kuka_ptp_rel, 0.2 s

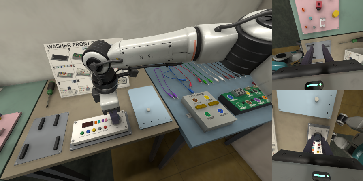R joints 105 -5 -100 86 -74 80 -20, 378 99 70, 0 0 -100, -95 -31 0, 31. L joints 136 98 -111 117 -83 114 -50, 299 467 148, 1 0 -100, 95 31 0, 38. Torso joints 276. Base. Camera 150 3 448, 71 3 -70, 4 -100 0

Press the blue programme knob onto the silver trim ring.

R: PTP_REL {A1 -0.48, A2 -0.12, A3 -0.46, A4 0.14, A5 -0.50, A6 -0.53, A7 0.24}
R: GRIP(1.4)
L: PTP_REL {A1 0.04, A2 0.07, A3 0.07, A4 0.06, A5 0.01, A6 0.08, A7 0.01}
